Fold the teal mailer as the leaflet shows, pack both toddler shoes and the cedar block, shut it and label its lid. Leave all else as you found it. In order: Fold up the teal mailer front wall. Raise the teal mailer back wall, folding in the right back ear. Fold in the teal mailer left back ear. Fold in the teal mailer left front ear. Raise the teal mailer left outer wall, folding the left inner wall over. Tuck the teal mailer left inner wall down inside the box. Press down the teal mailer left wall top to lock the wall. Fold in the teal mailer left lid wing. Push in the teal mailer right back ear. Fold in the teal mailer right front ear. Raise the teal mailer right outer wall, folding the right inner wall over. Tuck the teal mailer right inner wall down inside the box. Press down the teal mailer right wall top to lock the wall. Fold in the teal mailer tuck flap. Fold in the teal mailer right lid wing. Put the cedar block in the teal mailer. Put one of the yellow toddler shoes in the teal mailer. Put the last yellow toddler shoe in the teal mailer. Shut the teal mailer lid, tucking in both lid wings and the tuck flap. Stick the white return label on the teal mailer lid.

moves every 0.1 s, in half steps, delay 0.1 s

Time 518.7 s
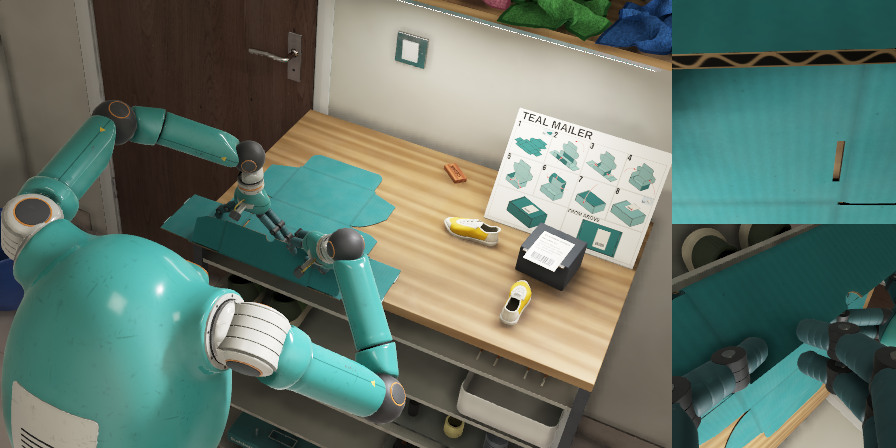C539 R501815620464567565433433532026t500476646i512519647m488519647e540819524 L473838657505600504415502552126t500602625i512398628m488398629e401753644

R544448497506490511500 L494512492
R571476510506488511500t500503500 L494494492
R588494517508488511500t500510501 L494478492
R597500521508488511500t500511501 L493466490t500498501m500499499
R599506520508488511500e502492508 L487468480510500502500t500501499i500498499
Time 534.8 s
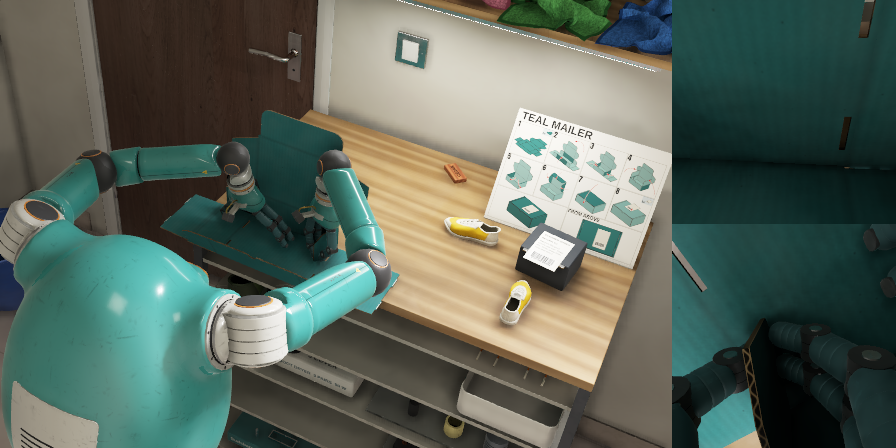C539 R509833640490599495447499585000t500483644i512499644m488500645e532784571 L473830656524596514419511558126t500591635i512412637m488409636e388785644

L456466507500526475500t500488508i500511507m500513508
L453476514498526474500t500487507i500513506m500512508
L451482519498526474500t500489504i500512503m500511505
L452486521499526473500t500491502i500510502m500512503
L453488523499526473500i500513501m500512501
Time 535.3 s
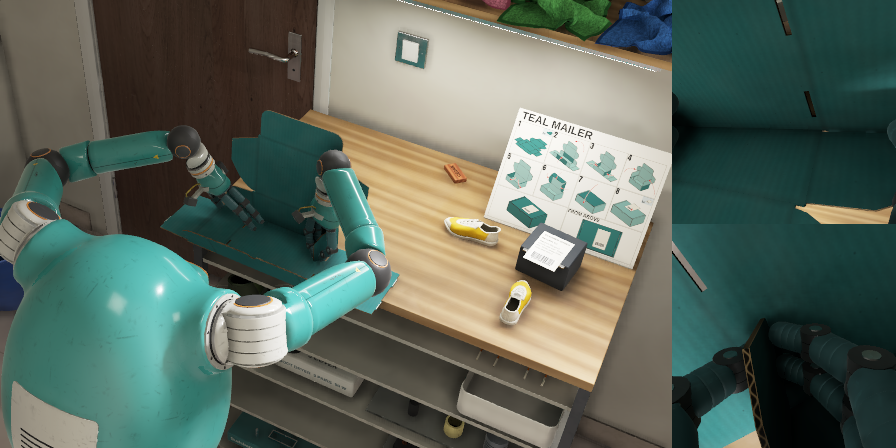C539 R509833640490599495447499585000t500483644i512499644m488500645e532784571 L461821658549587506441529575126t500574645i512430646m488426646e363785644

L457494525499526473500t500497500i500511500m500513500
L461498530499526473500t500497500i500504500m500510500
L472504533499526473500t500490500i500503500m500505500
L480506535499526473500t500490502i500505501m500504501
L491508539499526473500t500480504i500518501m500516502
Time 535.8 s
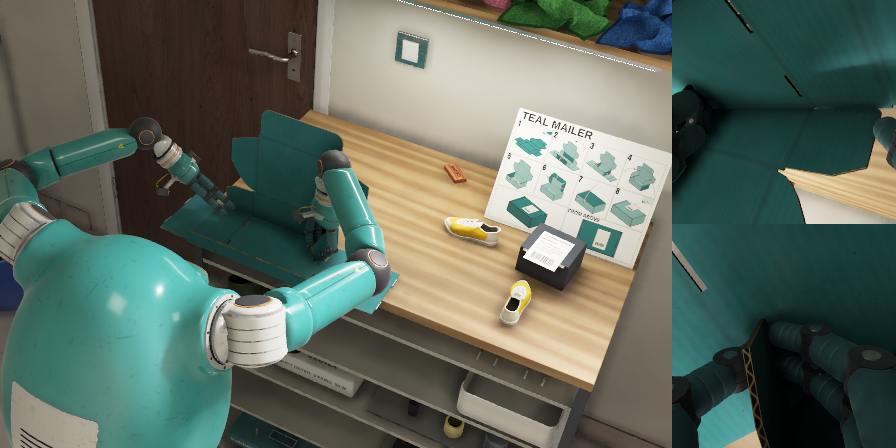C539 R509833640490599495447499585000t500483644i512499644m488500645e532784571 L451818665570571492469540586106t500564646i512440647m488441647e345789637

L499508541499524473500t500498500i500501500m500501500
L506508537501524472500t500501498i500496499m500497499
L512506532502524474500
L525504514500518484500
L538502495501508493500
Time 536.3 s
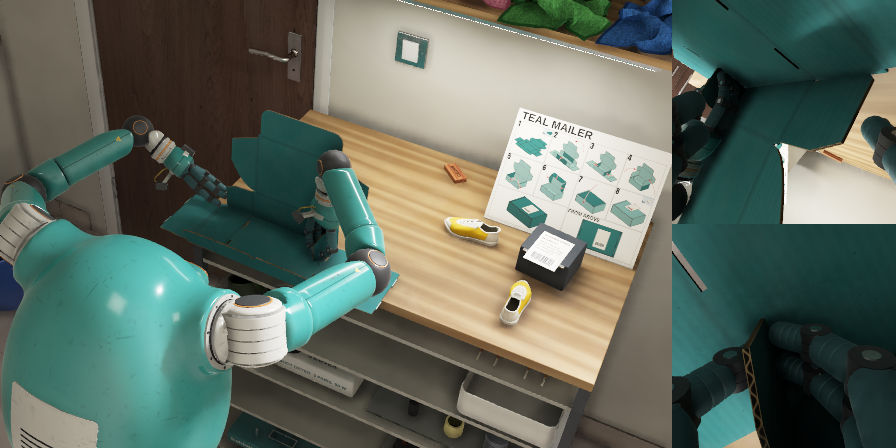C539 R509833640490599495447499585000t500483644i512499644m488500645e532784571 L452818673582552475499544590098t500559646i512443647m488443647e351797636

R507532496 L538504478
L531504465502498504500
L515506456506492511500
L504506448508488514500
L506506443508484519500
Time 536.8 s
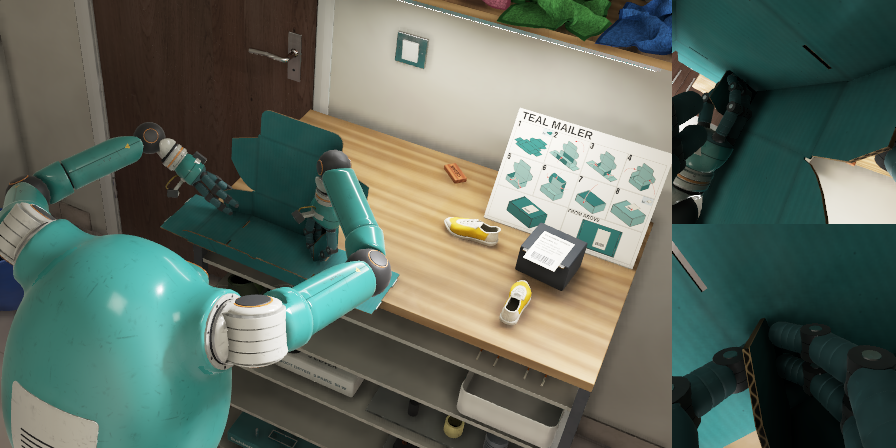C539 R509833640490599495447499585000t500483644i512499644m488500645e532784571 L459818664580555478496541591101t500560645i512443647m488442647e352798636

L515508440510482522500
L529508444510482524500
L541508449508484523500t500498501
L553504463502486521500t500497501
L560502473495488521500
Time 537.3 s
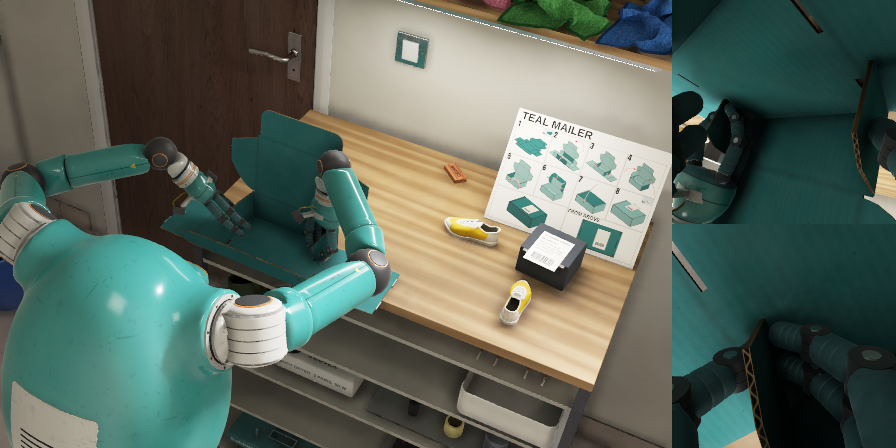C539 R509833640491599495447499585000t500483644i512499644m488500645e532784571 L465820650570572496475530592103t500563645i512442647m488442647e350791638

L566500488491490521500t500494501
L567500503488490520500
L566498517487490518500t500496500
L558500524489492517500
L539500522494496510500
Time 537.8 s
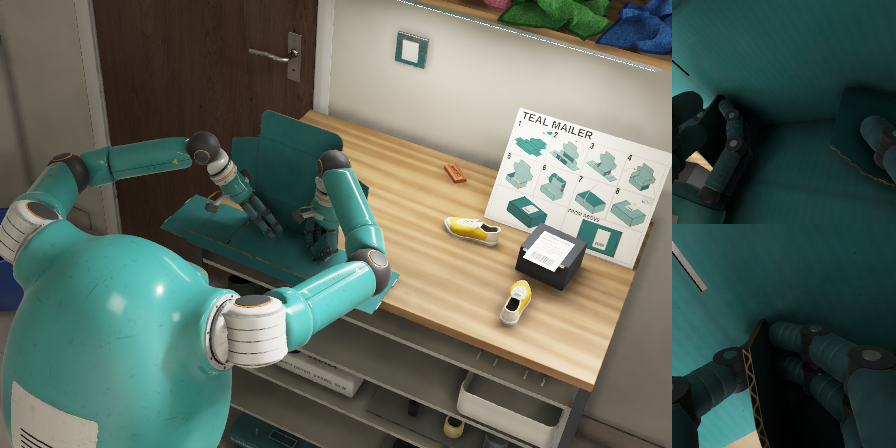C539 R509833640490599495447499585000t500483644i512499644m488500645e532784571 L481819649556583495461532587098t500558646i512442647m488442647e373788644

L520496516496496505500
L495472507489488506500
L474442498483480507500t500501500
L461432491481476508500t500502500
L455442483480476509500
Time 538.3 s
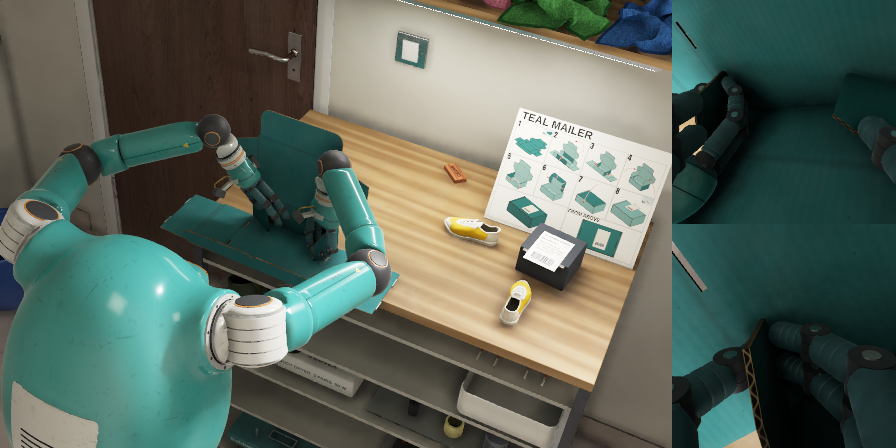C539 R509833640490599495447499585000t500483644i512499644m488500645e532784571 L481811650551586493450537578097t500557646i512442647m488442647e380783645

L445464468480478509500t500502500
L433484452481480508500
L426498442484480508500
L425500440484480508500
L425500440481482508500
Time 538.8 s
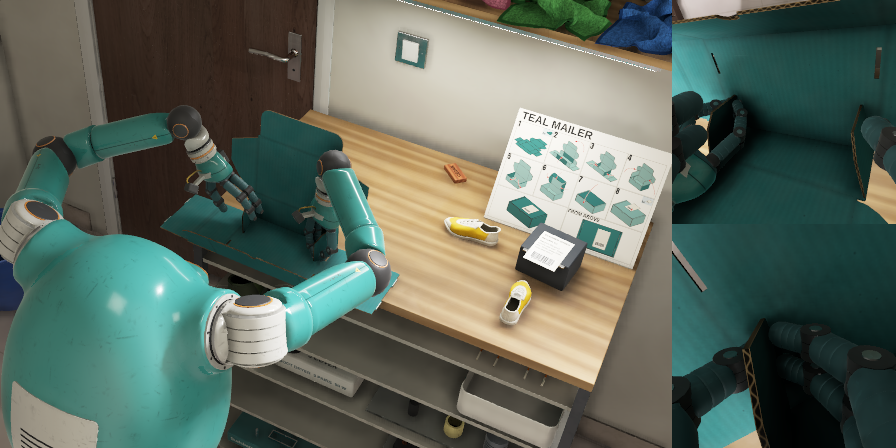C539 R509833640490599495447499585000t500483644i512499644m488500645e532784571 L463803638547588489433544560099t500559646i512442647m488442647e367778646

L426502442481482508500
L435512451485484506500
L451526463488488507500
L474550480491494505500
L494566501
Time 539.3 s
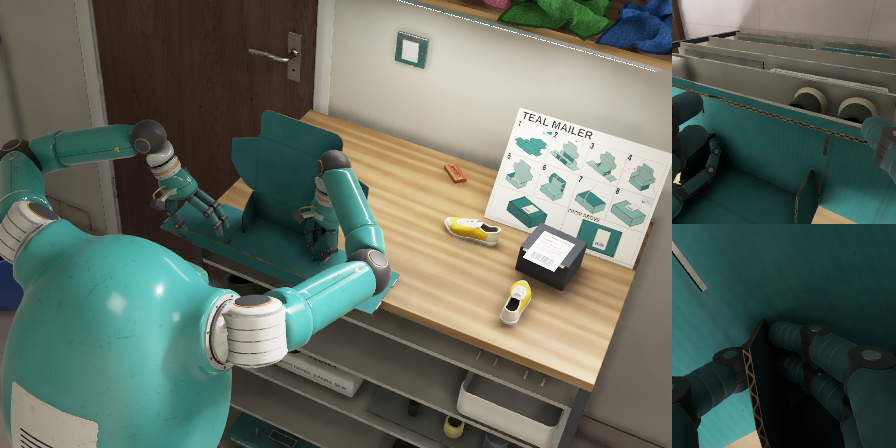C539 R509833640490599495447499585000t500483644i512499644m488501645e532784571 L446807624544588484423546543099t500559646i512442647m488442647e350779642

L509562518
L521542534500500500500
L526516545
L530498552
L537486548
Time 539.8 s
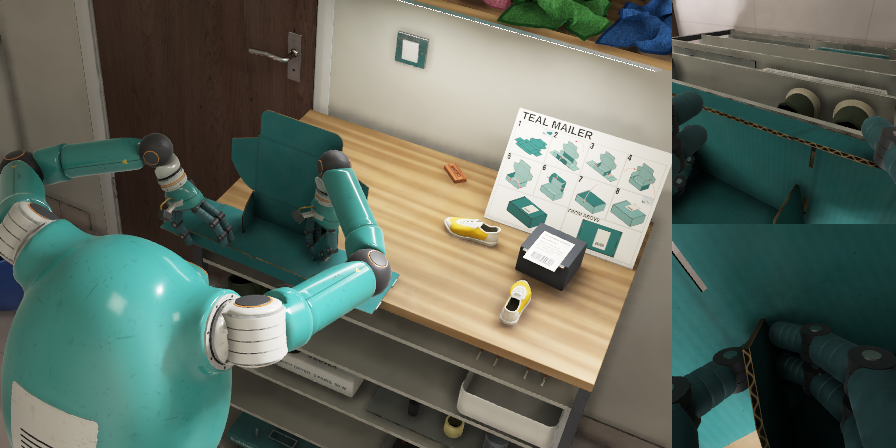C539 R509833640490599495447499585000t500483644i512499644m488501645e532784571 L449817631544588484423547543099t500559646i512442647m488442647e350785640

L544482540
L553484526
L559488514
L562492497t500498500
L559496482t500496500
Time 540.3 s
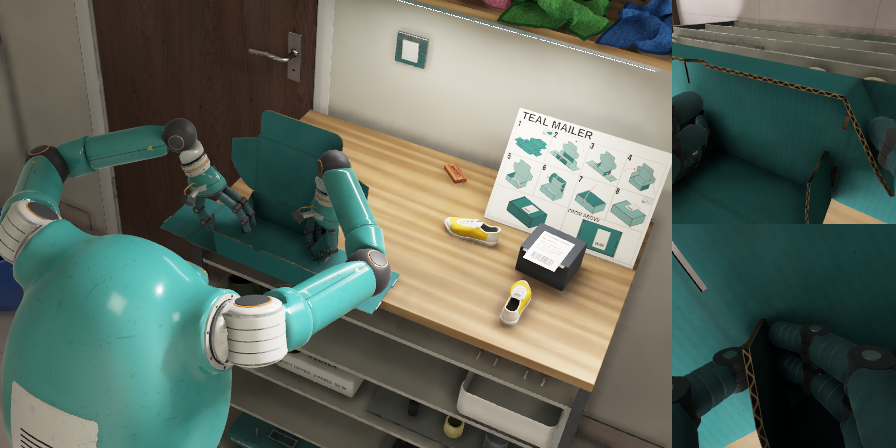C539 R509833640491599495447499585000t500483644i512499644m488500645e532784571 L462813638544588484422546543103t500562645i512442647m488442647e363783644

L552504470
L542510460t500495501
L527516454
L517512459499500498500t500496501
L506484490497498495500
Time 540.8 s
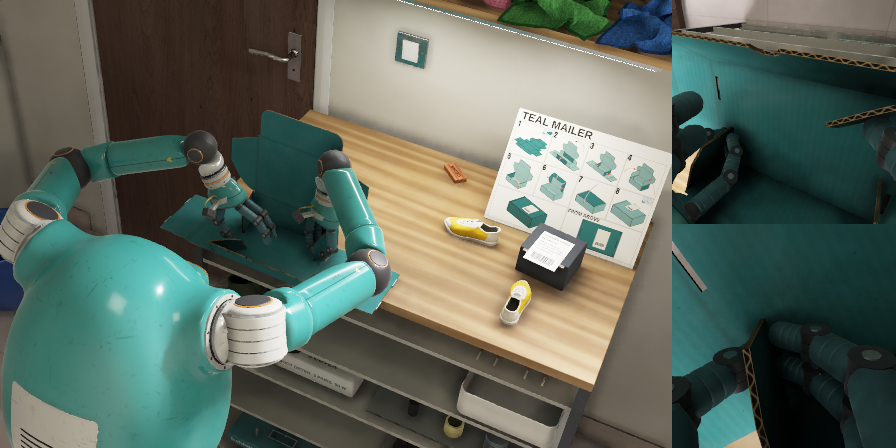C539 R509833640490599495447499585000t500483644i512499644m488500645e532784571 L472814627544588484422546543099t500559645i512442647m488442647e375785645

L499452523495498491500
L491438539494496489500t500499500
L482442539493496488500
L459460533492496481500t500502500
L433480527490496476500
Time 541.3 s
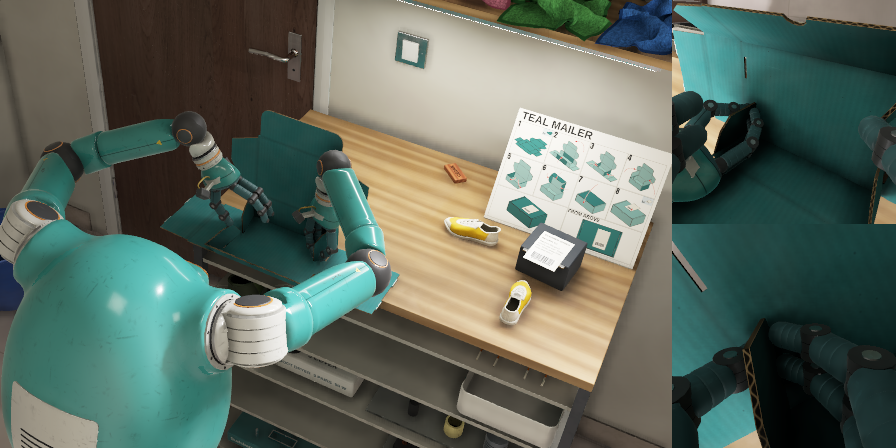C539 R509833640490599495447499585000t500483644i512499644m488500645e532784571 L469801633553583482426556539097t500557646i512442647m488442647e371782645

L413496519489494474500
L409502517489494474500
L442504510492496484500
L480504506
hold
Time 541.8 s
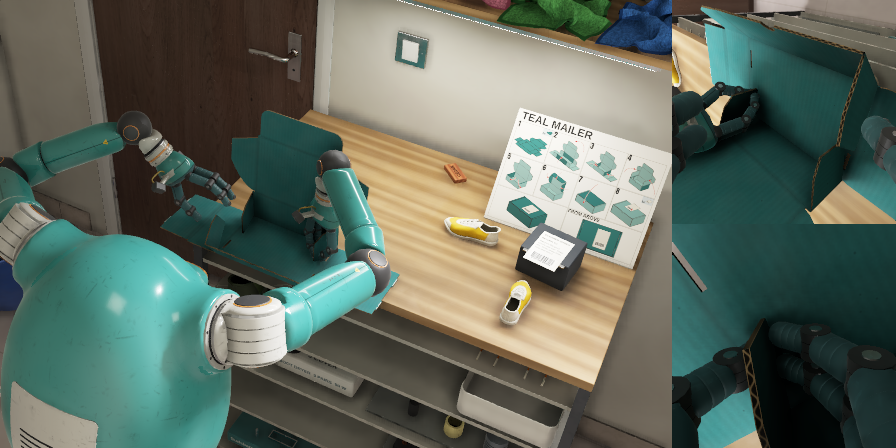C539 R509833640491599495447499585000t500483644i512499644m488501645e532784571 L450800636569569478437572530099t500559646i512442647m488442647e342786637

hold
hold
hold
L506504506
L506506508
hold
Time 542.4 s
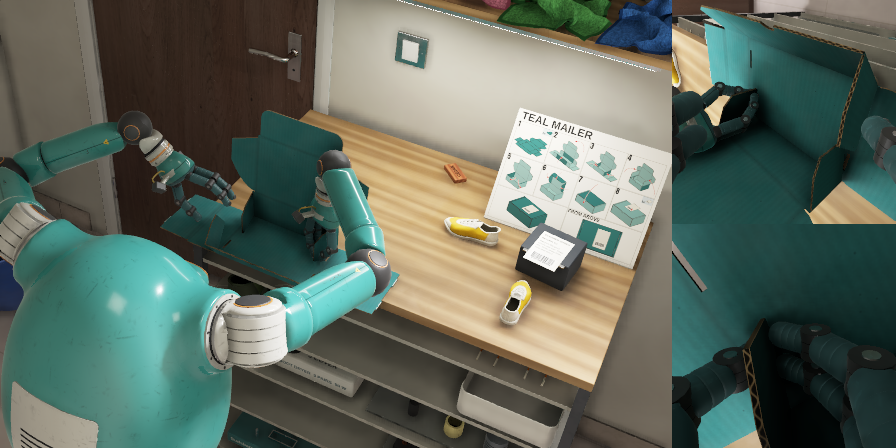C539 R509833640490599495447499585000t500483644i512499644m488501645e532784571 L451800637568570478437571530099t500559646i512442647m488442647e342787637

hold
hold
L477506508496498493500t500508500i500492500m500492500
L451512510492498486500t500514501i500487501m500487501
L439516512491496482500i500487500m500487500
L441514513492496481500t500508499i500491499m500491499
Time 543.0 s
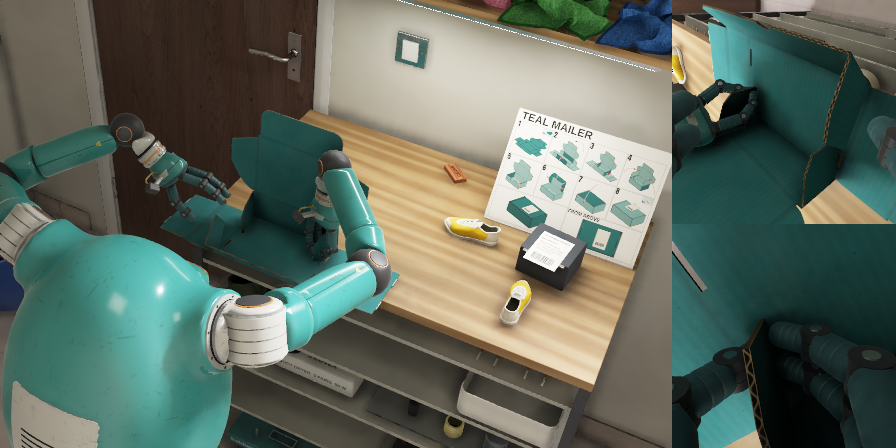C539 R509833640490599495447499585000t500483644i512499644m488501645e532784571 L446801638572566477440575528114t500566646i512435647m488435647e336788632

L443514512493496483500t500504499
L446516513492496484500i500498500m500498500
L448518512492496484500
L448522512491496482500
L447546515488494477500
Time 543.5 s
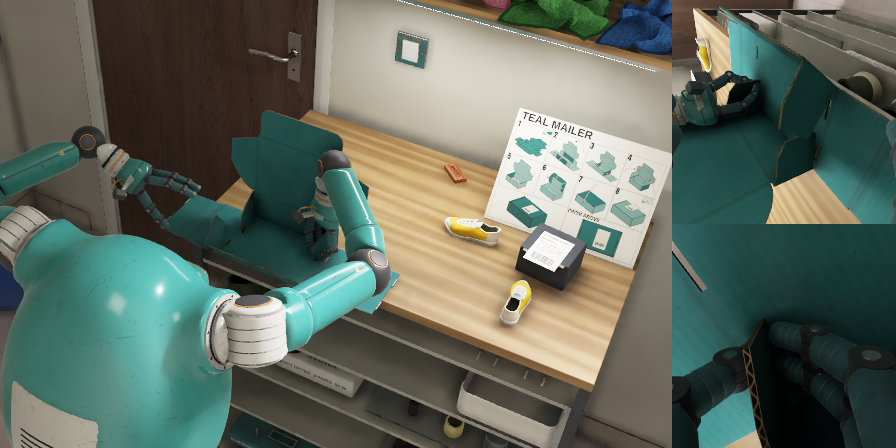C539 R509833640490599495447499585000t500483644i512499644m488501645e532784571 L430804640583551476453586520126t500575646i512426647m488426646e320793618

L450572520485494472500e488582422
L465588523487494471500e511594431
L485590526488494473500e529584448
L509564538492496484500e538554491
L526530554497498495500
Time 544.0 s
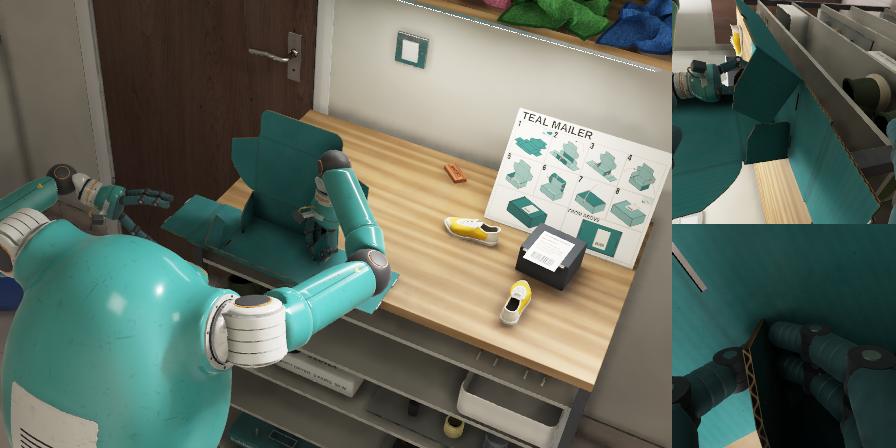C539 R509833640491599495447499585000t500483644i512499644m488501645e532784571 L419822645594526477475596507126t500575646i512426647m488426647e319813600

L535508561
L535494556501500502500
L527476533508502502500
L516464505516504505500
L510464490526506506500
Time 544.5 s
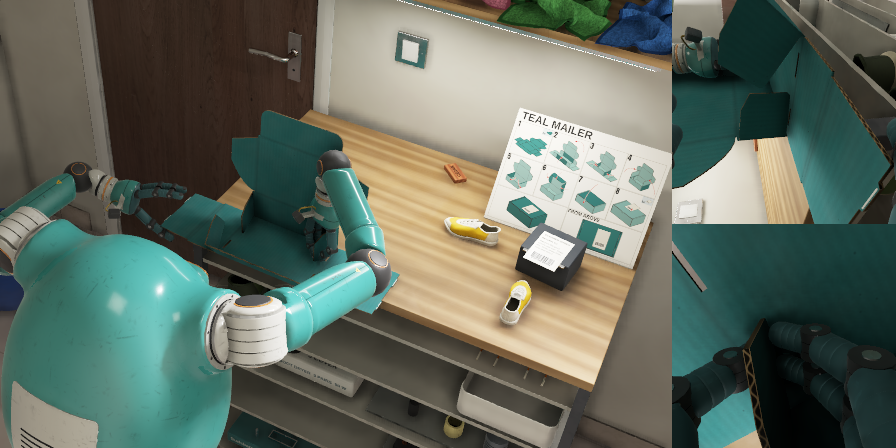C539 R509833640490599495447499585000t500483644i512499644m488501645e532784571 L426823657594524477477597508126t500575646i512426647m488426647e329814610

L509472484533510507500
L508478480535512506500
L508480480536512508500
L510482481536512508500e494486506
L511484483536512508500
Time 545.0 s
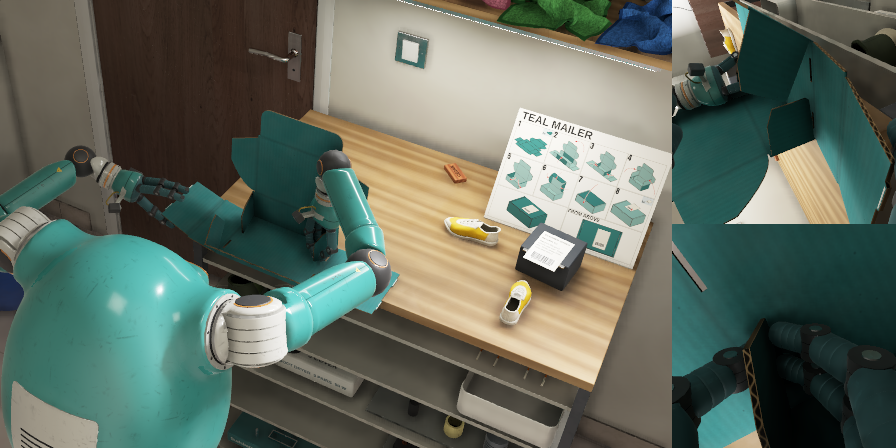C539 R509833640490599495447499585000t500483644i512499644m488501645e532784571 L428815652590537478473589538126t500575646i512426647m488426647e325808612

L511486483535512506500
L512488484536512508500t500499500
L512490484536514508500
L515490485537514510500
L516490487535514511500
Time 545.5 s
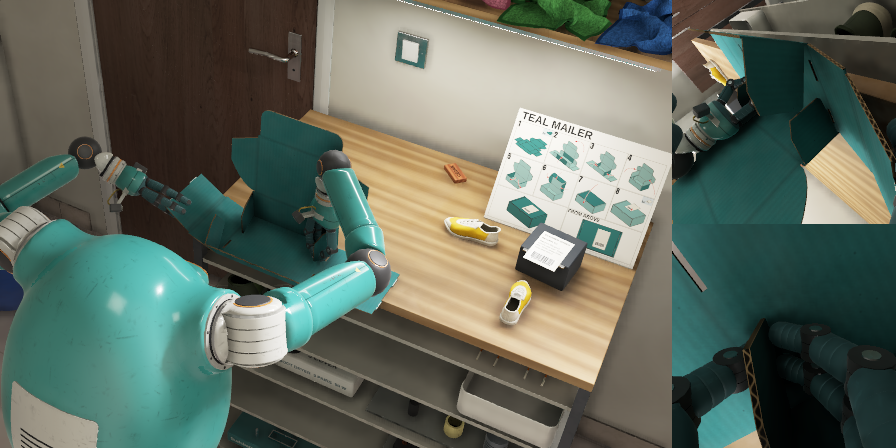C539 R509833640491599495447499585000t500483644i512499644m488501645e532784571 L430811647585550483474569568126t500575645i512426647m488426647e324804614

L516490487533514512500
L516490487533516512500
L518492488534516513500
L518494491534516513500
L518496491533516512500
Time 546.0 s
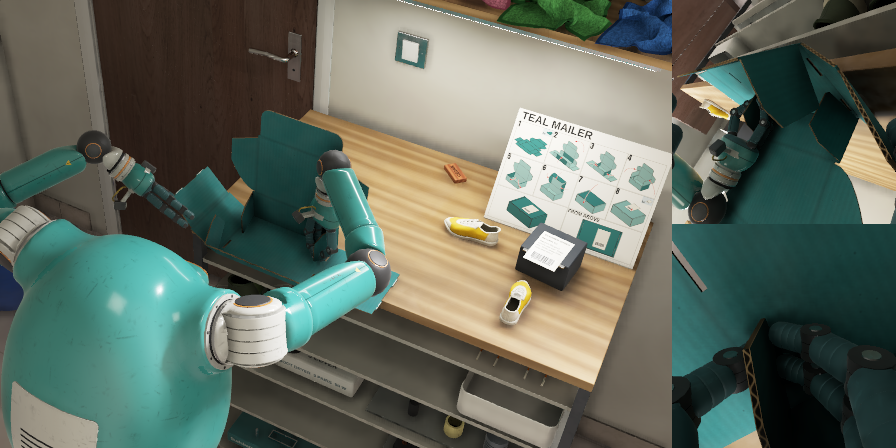C539 R509833640491599495447499585000t500483644i512499644m488501645e532784571 L434809643577563490479540589126t500575645i512426647m488426647e325797620

L519498492533514512500
L519502492534514513500
L518506495536512512500
L515508499533508512500
L510508502520504508500
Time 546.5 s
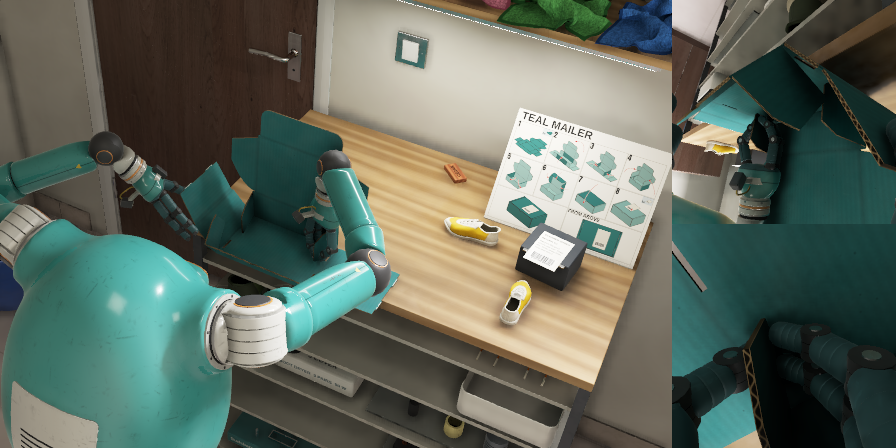C539 R509833640491599495447499585000t500483644i512499644m488501645e532784571 L438809641569572504488506599126t500575645i512426647m488426647e329792626

Lt500501500
hold
hold
L508506502516504505500
L513512502531506511500t500499500
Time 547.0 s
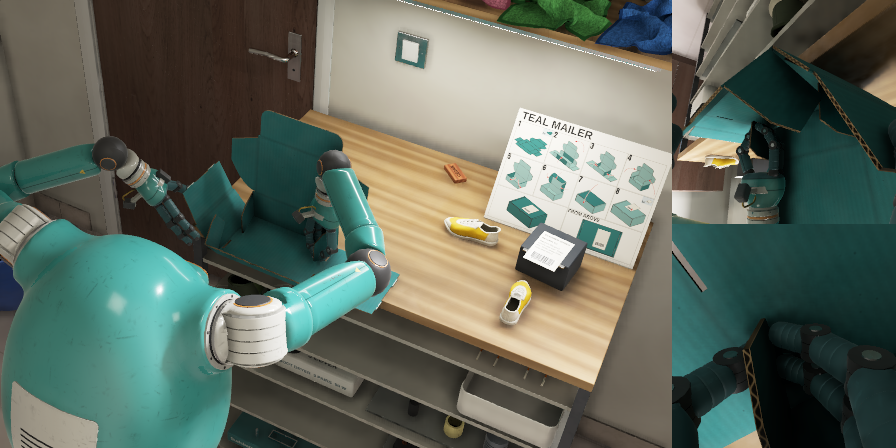C539 R509833640491599495447499585000t500483644i512499644m488501645e532784571 L439809641566574510490496599126t500576645i512426647m488426647e330791627

L514514501536508512500
L514514501536508512500t500499500
L516514500536508512500
L522512502533508512500
L536504508527506508500t500499501
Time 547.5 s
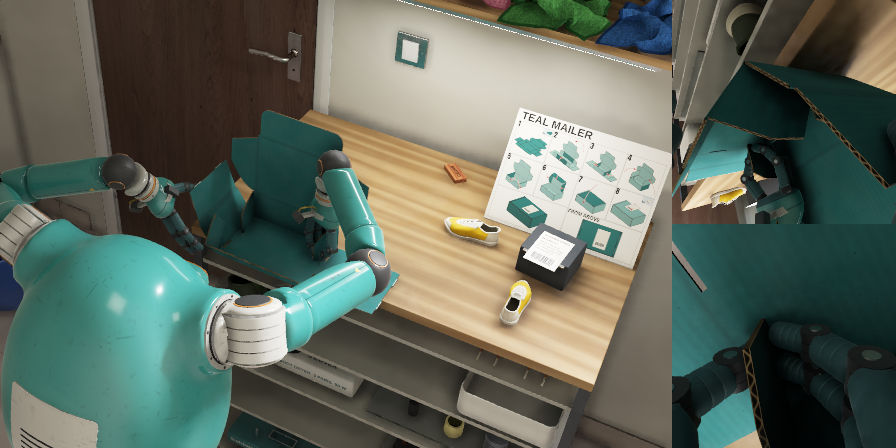C539 R509833640491599495447499585000t500483644i512499644m488501645e532784571 L442813641560574531499462593126t500576645i512426647m488426647e335792631

L549498515522506507500
L557496517517508507500
L557496517517510507500
L556500516515512508500
L556502511511512508500
